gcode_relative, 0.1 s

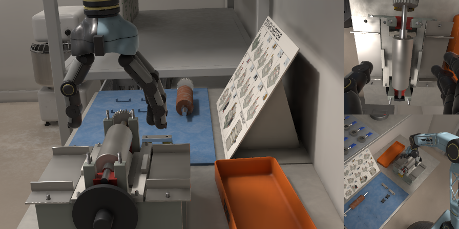R 678 -273 203, 1 1 -100, 100 9 1, 116, tips 0 -69 180, 30 86 178, 0 70 182, -30 88 177. Camera 892 -1083 503, -12 93 -35, 99 12 -4

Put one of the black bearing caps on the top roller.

G91 G1 X0.0 Y0.0 Z0.0 A0.0 B0.0 C0.0 S152.3
M100 (index) 0.0 -3.5 2.3
M100 (ring) 0.0 -3.5 2.2
